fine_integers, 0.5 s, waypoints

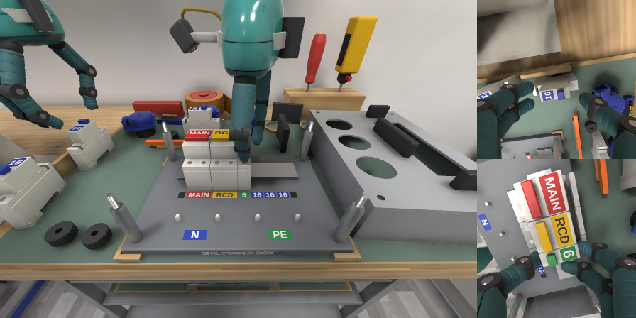R 406 -13 88, 3 0 -100, 98 -21 3, 28, tips 0 -24 145, 12 30 147, -12 12 143. L 472 269 106, 0 0 -100, 98 -22 0, 54, tips 0 36 145, 12 -35 147, -12 -35 147. Base. Head 0 37. Camera 194 0 215, 80 0 -60, 0 -100 0
40591,-1313,8752,24266,19616,387,2780,0,-2367,14479,1152,3016,14682,-1152,1228,14315,47229,26921,10584,-24515,-19646,39,5401,0,3616,14547,1152,-3498,14679,-1151,-3492,14654,0,0,0,-15,6477

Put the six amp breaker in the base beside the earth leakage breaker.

40542,-1389,7608,24286,19620,405,1282,0,-817,13921,1152,1160,14220,-1151,1217,14320,47286,26925,10497,-24509,-19642,56,5421,0,3620,14553,1151,-3495,14684,-1152,-3487,14660,-25,-16,3,-24,6455
